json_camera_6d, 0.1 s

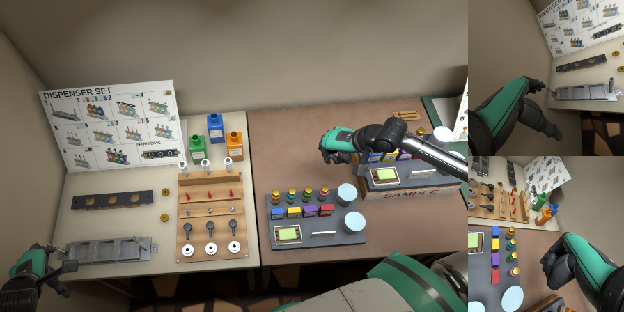R 263 13 954, 7 50 86, -82 -47 34, 0, tips 21 44 80, 17 48 125, 6 43 74, -10 40 66, -22 39 60. L -417 272 814, 6 49 87, 55 71 -44, 96, tips 15 12 123, 21 -106 124, 4 -106 125, -13 -107 122, -28 -104 102. Base. Camera 1056, -6 -50 -87
{"right": {"position": [0.263, 0.013, 0.954], "rotation": [-0.571, 0.730, -0.376, -0.818, -0.467, 0.336], "gripper": 0.000, "thumb": [0.021, 0.044, 0.080], "index": [0.017, 0.048, 0.125], "middle": [0.006, 0.043, 0.074], "ring": [-0.010, 0.040, 0.066], "little": [-0.022, 0.039, 0.060]}, "left": {"position": [-0.417, 0.272, 0.814], "rotation": [0.831, -0.506, 0.233, 0.554, 0.709, -0.436], "gripper": 0.096, "thumb": [0.015, 0.012, 0.123], "index": [0.021, -0.106, 0.124], "middle": [0.004, -0.106, 0.125], "ring": [-0.013, -0.107, 0.122], "little": [-0.028, -0.104, 0.102]}, "base": [0.000, 0.000, 0.000]}

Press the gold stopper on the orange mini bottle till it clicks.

{"done": true}
